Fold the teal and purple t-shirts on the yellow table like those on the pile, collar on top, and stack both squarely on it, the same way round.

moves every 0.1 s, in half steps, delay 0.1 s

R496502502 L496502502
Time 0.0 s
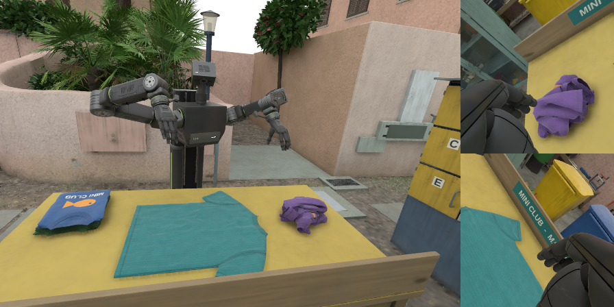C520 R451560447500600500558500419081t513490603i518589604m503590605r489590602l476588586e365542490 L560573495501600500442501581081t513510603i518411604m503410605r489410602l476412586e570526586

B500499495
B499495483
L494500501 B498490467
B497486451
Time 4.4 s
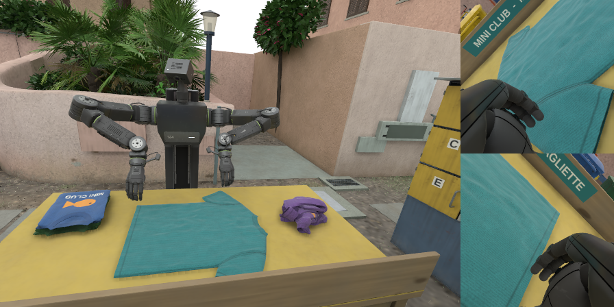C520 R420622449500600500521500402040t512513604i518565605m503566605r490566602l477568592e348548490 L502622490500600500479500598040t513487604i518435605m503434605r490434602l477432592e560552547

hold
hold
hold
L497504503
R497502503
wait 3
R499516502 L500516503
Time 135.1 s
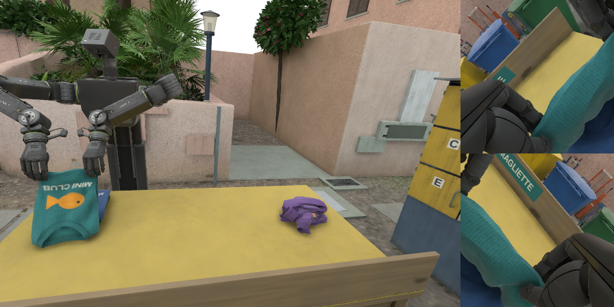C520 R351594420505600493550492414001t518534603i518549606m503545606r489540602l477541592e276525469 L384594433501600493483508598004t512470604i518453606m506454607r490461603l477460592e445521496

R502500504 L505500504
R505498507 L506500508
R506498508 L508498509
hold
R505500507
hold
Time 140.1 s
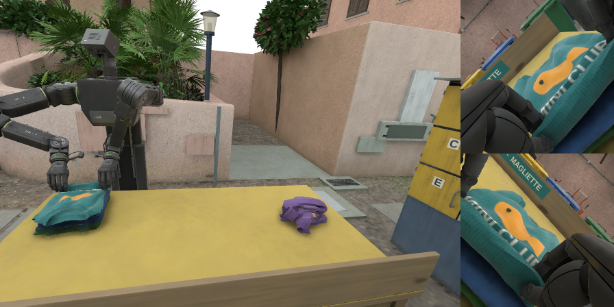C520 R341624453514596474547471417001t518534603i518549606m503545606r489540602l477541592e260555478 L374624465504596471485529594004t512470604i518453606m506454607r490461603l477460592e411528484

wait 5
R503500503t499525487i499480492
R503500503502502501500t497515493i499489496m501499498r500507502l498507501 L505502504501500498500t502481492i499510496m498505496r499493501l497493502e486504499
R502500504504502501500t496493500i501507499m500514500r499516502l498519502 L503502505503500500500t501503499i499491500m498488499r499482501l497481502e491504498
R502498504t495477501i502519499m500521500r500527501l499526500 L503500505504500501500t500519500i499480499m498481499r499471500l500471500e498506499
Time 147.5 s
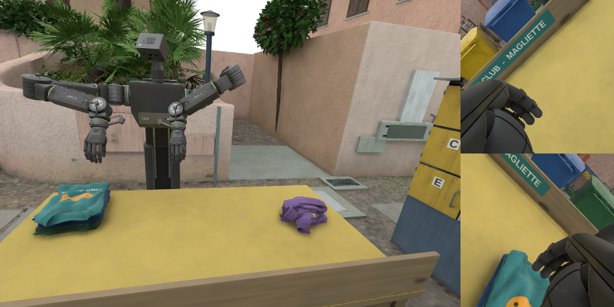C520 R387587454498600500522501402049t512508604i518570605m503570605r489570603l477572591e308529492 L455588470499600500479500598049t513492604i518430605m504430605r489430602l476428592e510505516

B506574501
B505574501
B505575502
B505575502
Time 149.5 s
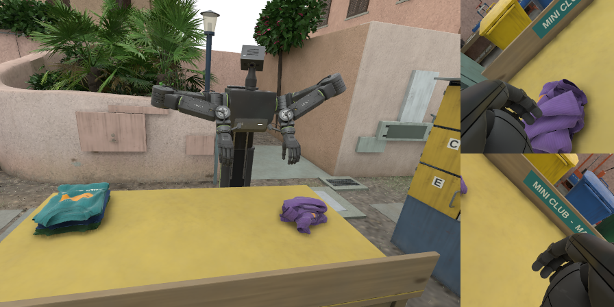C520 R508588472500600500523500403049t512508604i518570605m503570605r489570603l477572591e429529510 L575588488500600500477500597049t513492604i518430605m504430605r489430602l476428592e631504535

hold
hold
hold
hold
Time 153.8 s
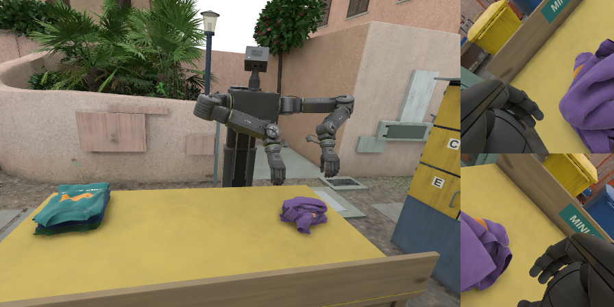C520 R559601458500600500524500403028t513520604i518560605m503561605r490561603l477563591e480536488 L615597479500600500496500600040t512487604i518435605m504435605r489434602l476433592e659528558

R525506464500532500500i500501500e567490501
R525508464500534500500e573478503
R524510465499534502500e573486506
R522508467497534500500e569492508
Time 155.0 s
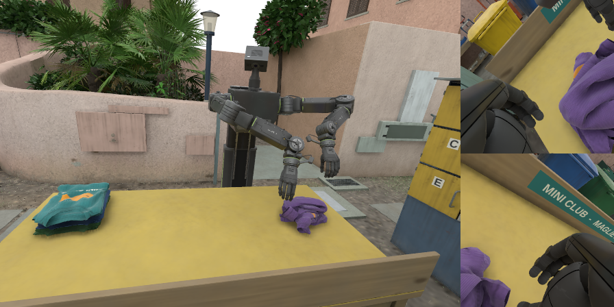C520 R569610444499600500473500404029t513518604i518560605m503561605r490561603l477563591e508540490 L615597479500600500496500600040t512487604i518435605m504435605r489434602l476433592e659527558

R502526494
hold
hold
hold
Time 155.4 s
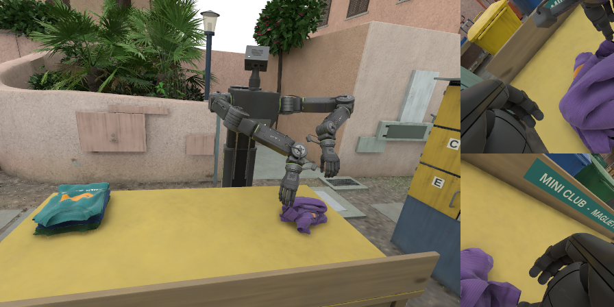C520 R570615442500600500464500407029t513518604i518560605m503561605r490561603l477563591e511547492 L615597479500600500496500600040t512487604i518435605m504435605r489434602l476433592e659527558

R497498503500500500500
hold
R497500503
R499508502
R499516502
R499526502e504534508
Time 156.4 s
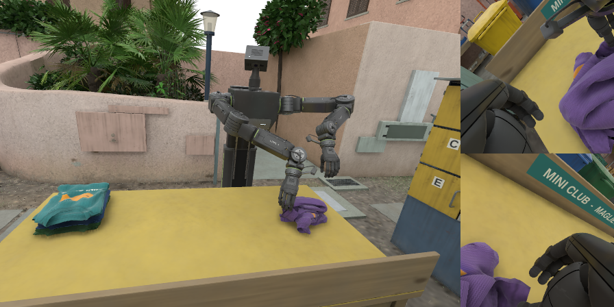C520 R571621442500600500464500407029t513518604i518560605m503561605r490561603l477563591e512555494 L615597479500600500496500600040t512487604i518435605m504435605r489434602l476433592e659527558

R497530503e508534512
R497520503e508526509
hold
hold
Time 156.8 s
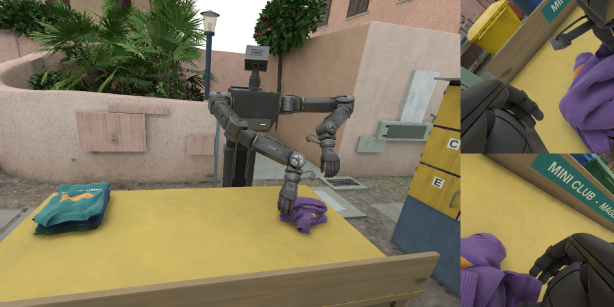C520 R571626442499600500464500407029t513518604i518560605m503561605r490561603l477563591e513559495 L615597479500600500496500600040t512487604i518435605m504435605r489434602l476433592e659527558

hold
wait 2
Rt500502500i500498500m500498500r500496500l500497500
Rt500504500i500495500m500496500r500494500l500494500
Rm500496500r500494500
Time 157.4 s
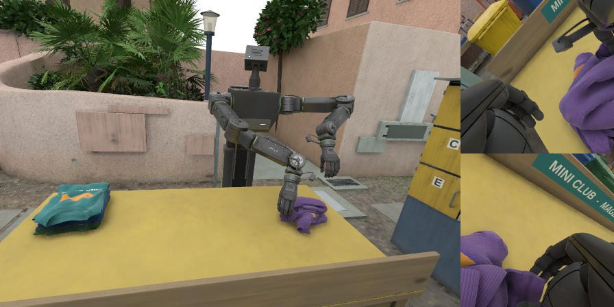C520 R571626442500600500464500407029t513519604i518560605m503560605r490561603l477562592e513559495 L615597479500600500496500600040t512487604i518435605m504435605r489434602l476433592e659527558

Rt500504500i500495500m500496500r500494499l500495500
Rt500503500i500495500m500496500r500494499l500495500
Rt500503500i500495500m500496500r500494500l500495500
Rt500503500i500495500m500495500r500495500l500495500
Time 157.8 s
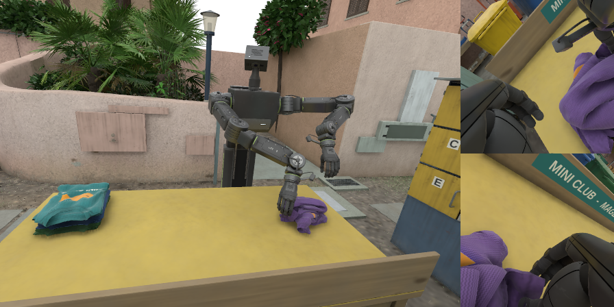C520 R571626442500600500464500407019t513523604i518554605m503555605r490553602l477555592e513559495 L615597479500600500496500600040t512487604i518435605m504435605r489434602l476433592e659527558

Rt500504500i500495500m500495500r500495500l500495500
Rt500504500i500495500m500495500r500495500l500495500
Rt500504500i500495500m500495500r500495500l500495500
Rt500504500i500494500m500495500r500495500l501495500
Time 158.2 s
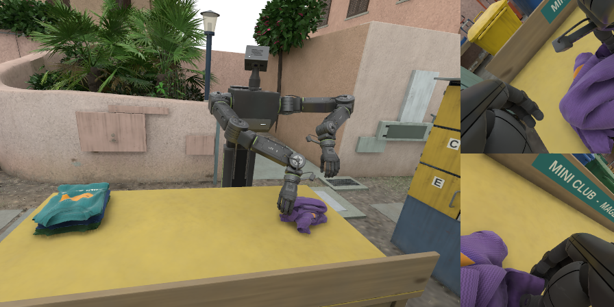C520 R571626442500600500464500407008t513528604i518547606m503549605r489546602l476548592e513559495 L615597479500600500496500600040t512487604i518435605m504435605r489434602l476433592e659527558

Rt500504500i500494499m500495500r500495500l501495500
Rt500504500i500494498m500495500r500495500l500495500
Rt500504500i500495498m500495500r500496500l500495500
Rt500506500m500495500
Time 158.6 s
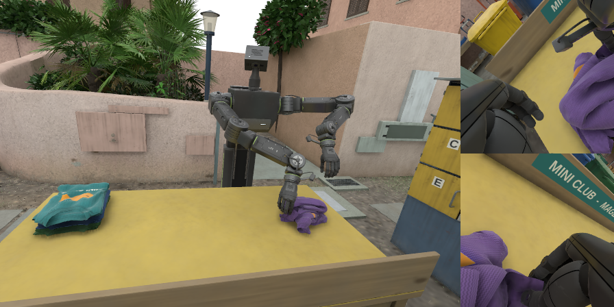C520 R571626442500600500464500407000t513531605i518542605m503543605r489540602l477542592e513559495 L615597479500600500496500600040t512487604i518435605m504435605r489434602l476433592e659527558

Rm500495500
Rt500508499
Rt500503499i499496499
Rt501512496m501496498
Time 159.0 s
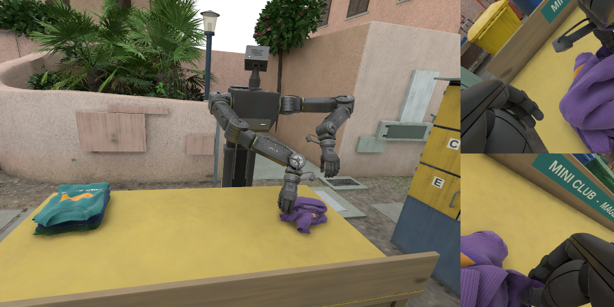C520 R571626442500600500464500407000t513531606i519542605m503540607r489538602l477539592e513559495 L615597479500600500496500600040t512487604i518435605m504435605r489434602l476433592e659527558

Rt502526489i498489495m502492495
Rt505538479i498483491m502489493
Rt505540476i498481489m501487492
hold
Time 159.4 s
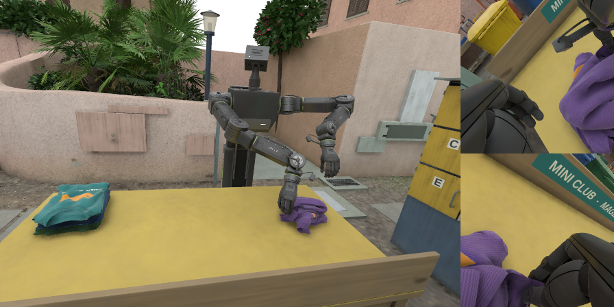C520 R571626442500600500464500407000t513533605i518543606m505541607r489538602l477539592e513559495 L615597479500600500496500600040t512487604i518435605m504435605r489434602l476433592e659527558

hold
hold
Rt505536478i498478489m502488493
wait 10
R497484500501498498500
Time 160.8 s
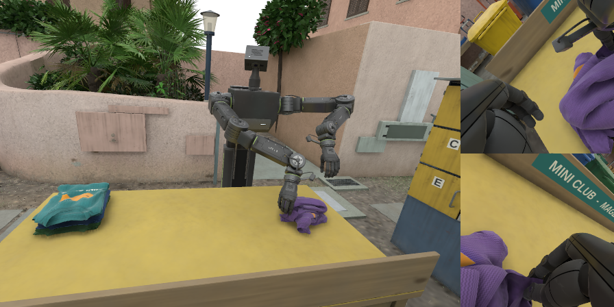C520 R571626442500600500464500407000t513536605i518545606m503540606r489538602l477539592e513559495 L615597479500600500496500600040t512487604i518435605m504435605r489434602l476433592e659527558

R494470501501496498500e490476490
R494452501501492498500e483458483
R492440501500490500500e481444479
R492430501500488500500e478434479
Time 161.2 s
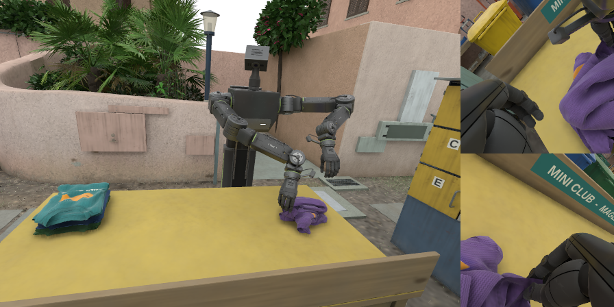C520 R570621442500600500467500405000t513536605i518545606m503540606r489538602l477539592e510554493 L615597479500600500496500600040t512487604i518435605m504435605r489434602l476433592e659527558

R492426501500488500500e478428482
R492426501500488500500e484428484
R492428501500488500500e483430489
R492436501500490500500e486436491
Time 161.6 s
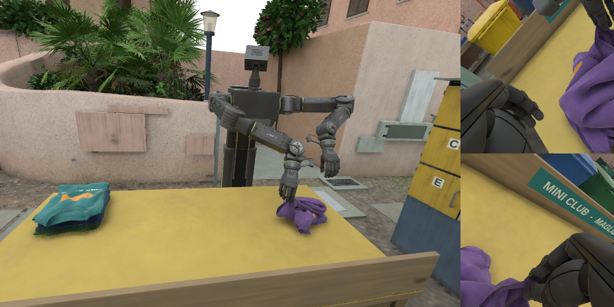C520 R569611442500600500473500404000t513536605i518545606m503540606r489538602l477539592e507545491 L615597479500600500496500600040t512487604i518435605m504435605r489434602l476433592e659527558

R493444499501492498500e488450495
R493462499e497468497
hold
R496492502500498500500
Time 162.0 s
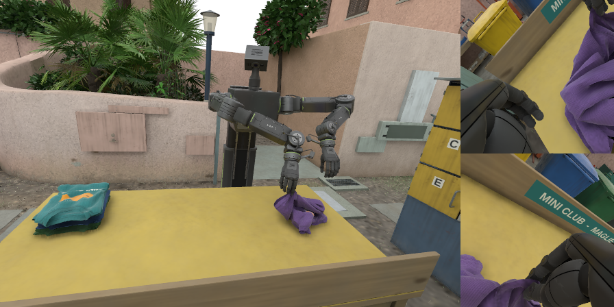C520 R569603442501600500477500403000t513536605i518545606m503540606r489538602l477539592e505536490 L615597479500600500496500600040t512487604i518435605m504435605r489434602l476433592e659527558

hold
hold
hold
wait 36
R496480502497496500500
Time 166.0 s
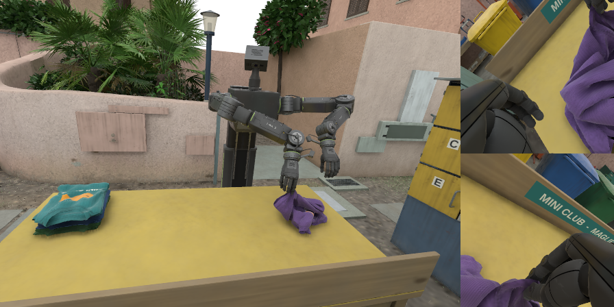C520 R569602442500600500478500402000t513536605i518545606m503540606r489538602l477539592e504535490 L615597479500600500496500600040t512487604i518435605m504435605r489434602l476433592e659527558

R495462503496494502500e494470501
R492444504494490501500e489448501
R491434505492488501500e483444502
R489428507492486501500e477444502
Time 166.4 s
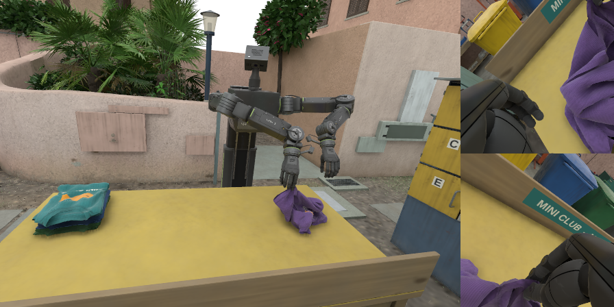C520 R568596442500600497482497402000t513536605i518545606m503540606r489538602l477539592e502529490 L615597479500600500496500600040t512487604i518435605m504435605r489434602l476433592e659527558

R486422507490484502500
R485414506489482501500
R484408507489482501500
R484404507487482500500
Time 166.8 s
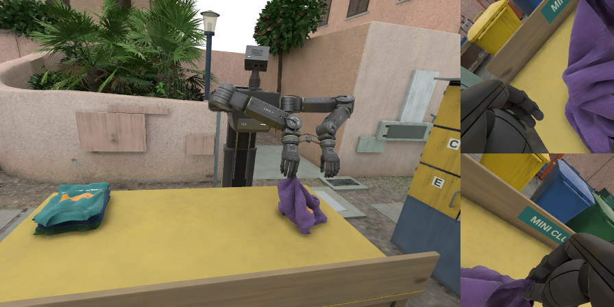C520 R567585442500600492490492401000t513536605i518545606m503540606r489538602l477539592e499523490 L615597479500600500496500600040t512487604i518435605m504435605r489434602l476433592e659527558

R482400509486480501500e464432515
R481396508486480501500e465420523
R478392508486480501500e463420526
R475392511484480500500e453432526
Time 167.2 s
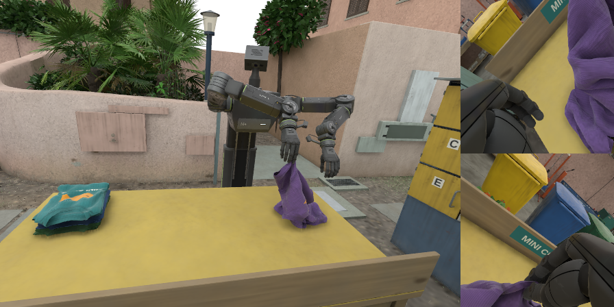C520 R564569443500599484501484401000t513536605i518545606m503540606r489538602l477539592e492513492 L615597479500600500496500600040t512487604i518435605m504435605r489434602l476433592e659527558

R473390511483480499500e446444525
R470388511481480498500e443450525
R468386510480480496500e439456527
R467386512480480496500e437460529
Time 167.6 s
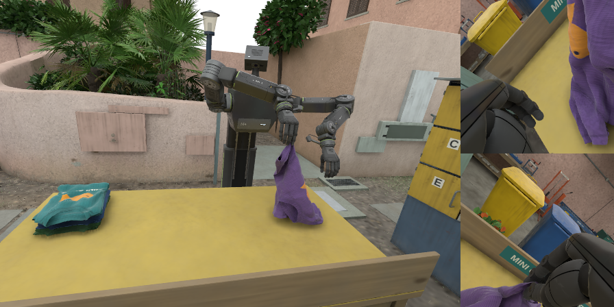C520 R560552444503597475511475404000t513536605i518545606m503540606r489538602l477539592e484502496 L615597479500600500496500600040t512487604i518435605m504435605r489434602l476433592e659527558

R466386513480480496500e437464529
R464388512481480498500e439468530
R464388512483480496500e440472531
R467390512483482496500e445476529
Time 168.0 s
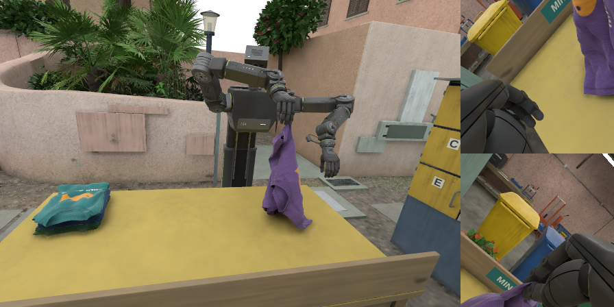C520 R555532445509593465522464409000t513536605i518545606m503540606r489538602l477539592e472495502 L615597479500600500496500600040t512487604i518435605m504435605r489434602l476433592e659527558

R469392513481484495500e448486525
R470394511481486495500
R471396510481488495500
R472400508482490493500
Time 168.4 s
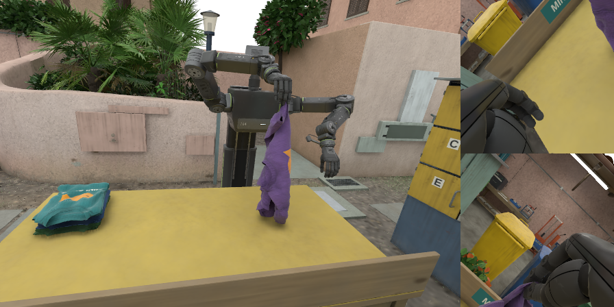C520 R551518446514590458528456415000t513536605i518545606m503540606r489538602l477539592e466493505 L615597479500600500496500600040t512487604i518435605m504435605r489434602l476433592e659527558

R474404510482490493500
R477410509484490494500
R477414509484492494500
R480420509487492494500e482488519
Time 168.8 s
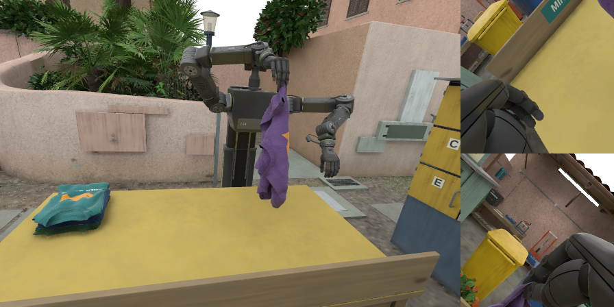C520 R548502447519585451531447421000t513536605i518545606m503540606r489538602l477539592e460491508 L615597479500600500496500600040t512487604i518435605m504435605r489434602l476433592e659527558

R481426508487492494500
R482434509488494495500
R484442507490494497500
R488460505493496496500
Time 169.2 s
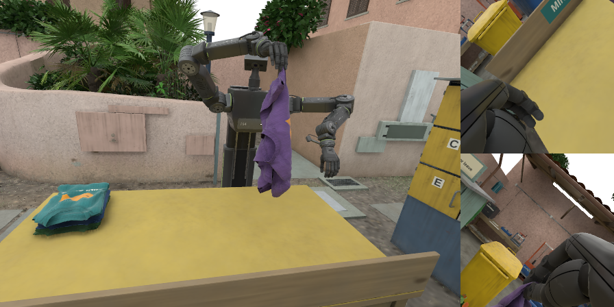C520 R545491448523581446532441426000t513536605i518545606m503540606r489538602l477539592e457490511 L615597479500600500496500600040t512487604i518435605m504435605r489434602l476433592e659527558

hold
hold
hold
hold
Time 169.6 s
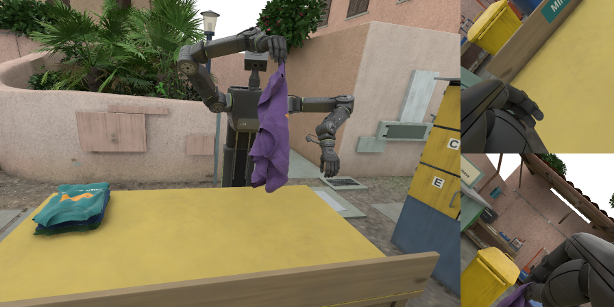C520 R544487448525579444533439428000t513536605i518545606m503540606r489538602l477539592e456489512 L615597479500600500496500600040t512487604i518435605m504435605r489434602l476433592e659527558

hold
hold
R499498504
hold
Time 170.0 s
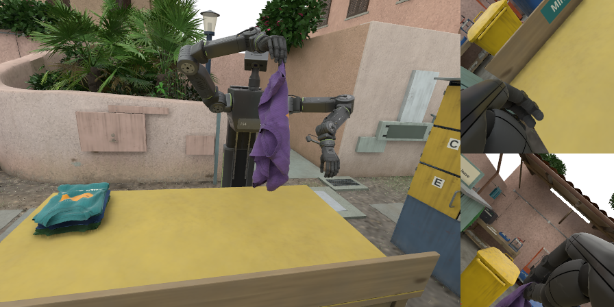C520 R544487448525579444532439428000t513536605i518545606m503540606r489538602l477539592e456489512 L615597479500600500496500600040t512487604i518435605m504435605r489434602l476433592e659527558

hold
hold
hold
hold
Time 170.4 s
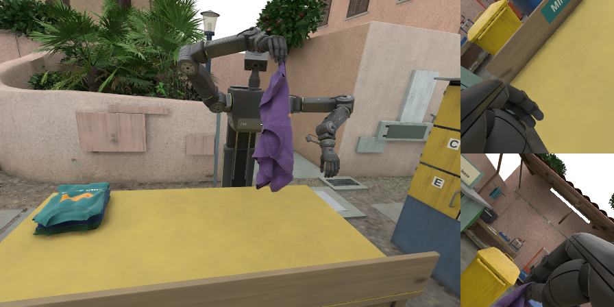C520 R544487448525579444532439428000t513536605i518545606m503540606r489538602l477539592e456489512 L615597479500600500496500600040t512487604i518435605m504435605r489434602l476433592e659527558

hold
hold
hold
hold
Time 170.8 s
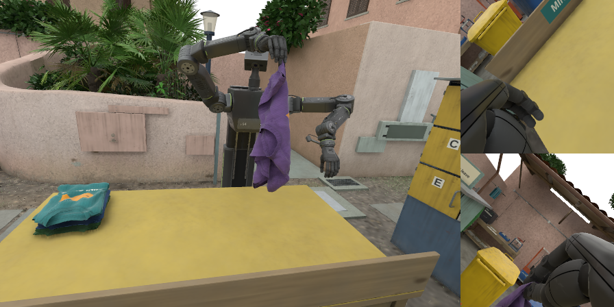C520 R544487448525579444532439428000t513536605i518545606m503540606r489538602l477539592e456489512 L615597479500600500496500600040t512487604i518435605m504435605r489434602l476433592e659527558

hold
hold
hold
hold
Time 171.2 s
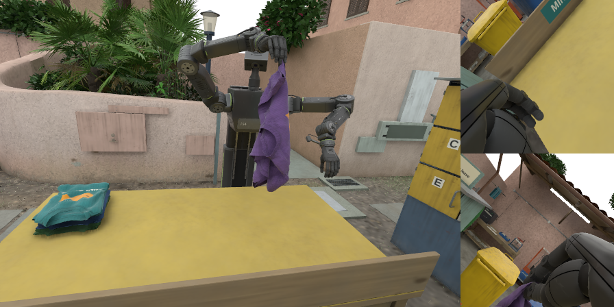C520 R544487448525579444532439428000t513536605i518545606m503540606r489538602l477539592e456489512 L615597479500600500496500600040t512487604i518435605m504435605r489434602l476433592e659527558

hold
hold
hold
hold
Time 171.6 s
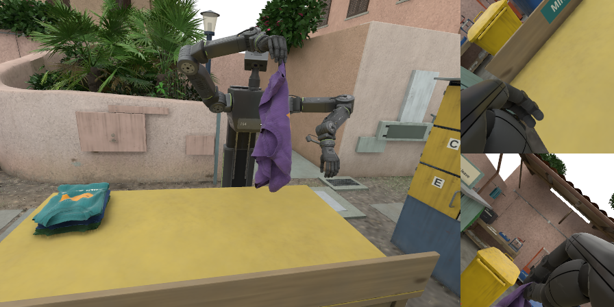C520 R544487448525579444532439428000t513536605i518545606m503540606r489538602l477539592e456489512 L615597479500600500496500600040t512487604i518435605m504435605r489434602l476433592e659527558

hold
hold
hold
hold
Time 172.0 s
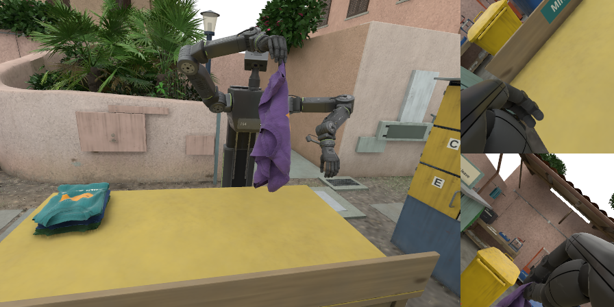C520 R544487448525579444532439428000t513536605i518545606m503540606r489538602l477539592e456489512 L615597479500600500496500600040t512487604i518435605m504435605r489434602l476433592e659527558

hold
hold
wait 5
R517504501500498500500
R537508499500496500500
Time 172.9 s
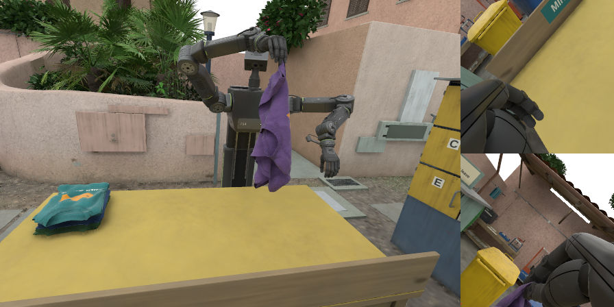C520 R544487448525579444532439428000t513536605i518545606m503540606r489538602l477539592e456489512 L615597479500600500496500600040t512487604i518435605m504435605r489434602l476433592e659527558

R559514497502492501500
R575518494502490501500e556494479
R586522493502488501500e566494477
R593524491502488501500e573498477
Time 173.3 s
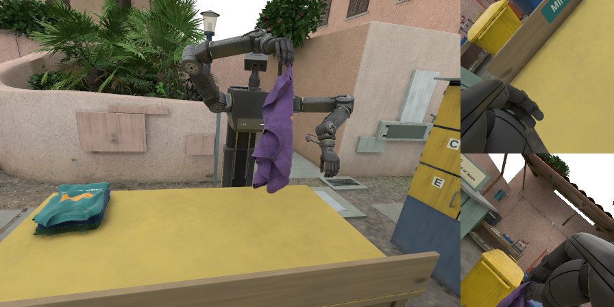C520 R552489447526580445535439429000t513536605i518545606m503540606r489538602l477539592e461489510 L615597479500600500496500600040t512487604i518435605m504435605r489434602l476433592e659527558

R597524492500488500500e579502474
R597524492500488500500e580506475
R594522492500488500500e580510478
R589522493503488500500e576512480
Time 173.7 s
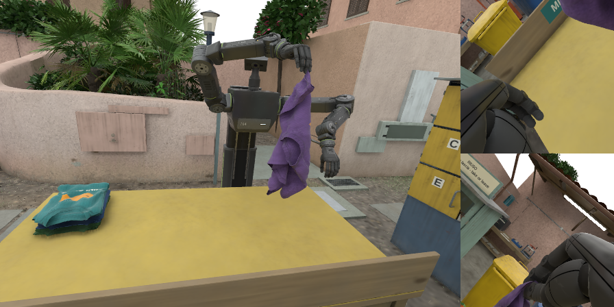C520 R569494446530580448541440431000t513536605i518545606m503540606r489538602l477539592e476489505 L615597479500600500496500600040t512487604i518435605m504435605r489434602l476433592e659527558

R579518492501488498500e571514483
R565516494501490498500
R543510499
hold
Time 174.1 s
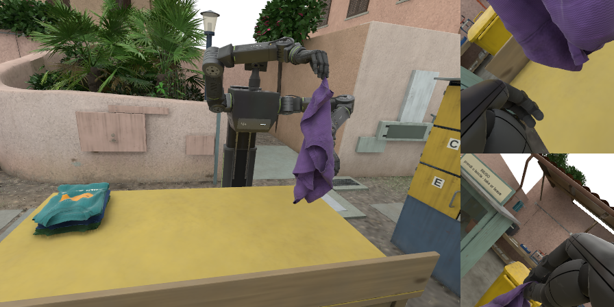C520 R582497444532581451545441433000t513536605i518545606m503540606r489538602l477539592e486490503 L615597479500600500496500600040t512487604i518435605m504435605r489434602l476433592e659527558

R506500502
hold
hold
hold
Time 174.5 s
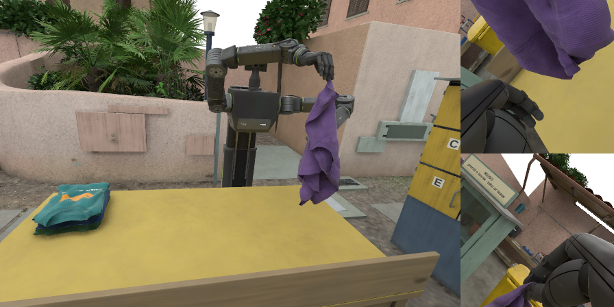C520 R584497444533581451545441433000t513536605i518545606m503540606r489538602l477539592e487491503 L615597479500600500496500600040t512487604i518435605m504435605r489434602l476433592e659527558

hold
hold
R495498503
R493498502
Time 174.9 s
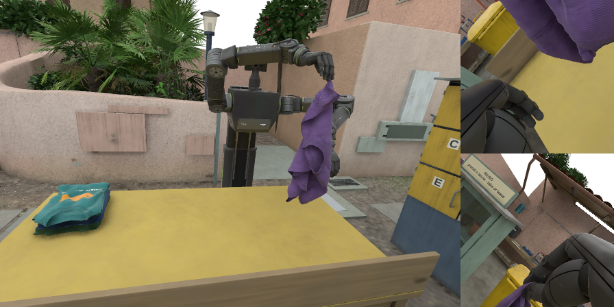C520 R584498444533581451545441433000t513536605i518545606m503540606r489538602l477539592e487491503 L615597479500600500496500600040t512487604i518435605m504435605r489434602l476433592e659527558

hold
hold
hold
hold
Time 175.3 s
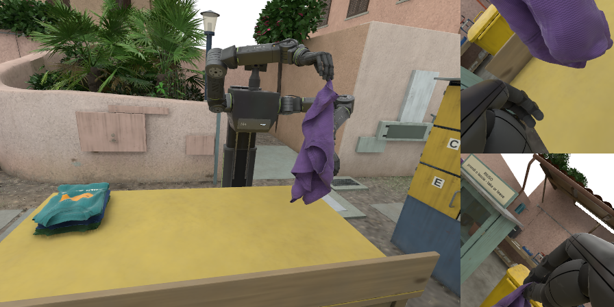C520 R583497444533581451545441433000t513536605i518545606m503540606r489538602l477539592e487491503 L615597479500600500496500600040t512487604i518435605m504435605r489434602l476433592e659527558

hold
hold
hold
R494514501502500501500
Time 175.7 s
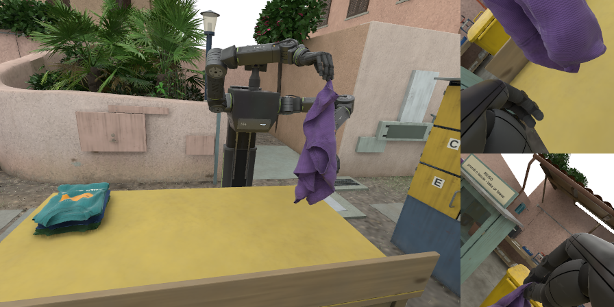C520 R583498444533581451545441433000t513536605i518545606m503540606r489538602l477539592e487491503 L615597479500600500496500600040t512487604i518435605m504435605r489434602l476433592e659527558

R493532499503500503500
R490548497
R487556494505500504500
R482560493505498504500
